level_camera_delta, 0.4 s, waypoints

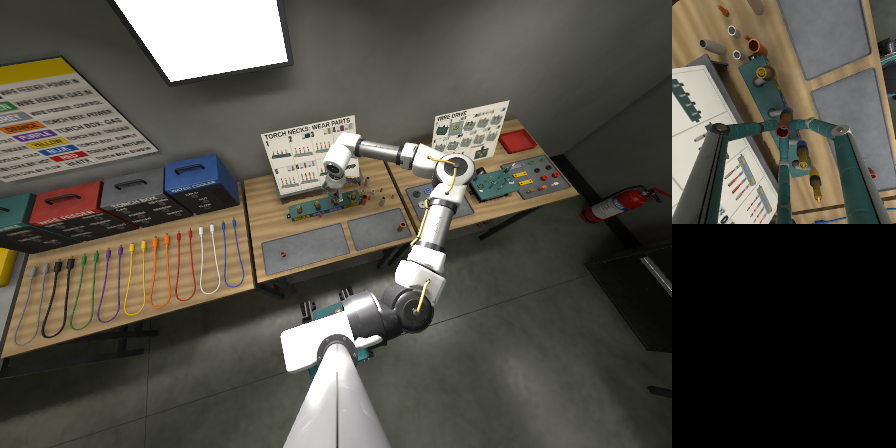R -6 896 533, -2 99 12, -61 8 -79, 16, tips 0 -16 199, 12 7 199, -12 7 199. Base. Camera 1080, 0 92 40, 100 0 0

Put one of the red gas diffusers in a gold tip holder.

R499529500501500501485t500509497i488493495m513492495 B500499500
